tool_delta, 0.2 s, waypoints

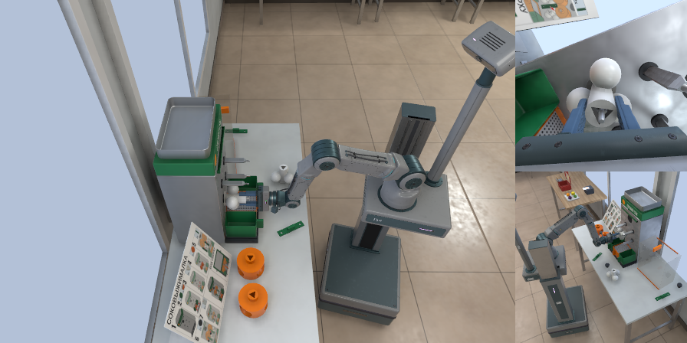R -84 1333 993, -100 0 1, 0 -97 26, 41. Base. Camera 1547, -1 76 65, 100 1 0

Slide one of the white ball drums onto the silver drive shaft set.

R500500500501500500530 B500500500
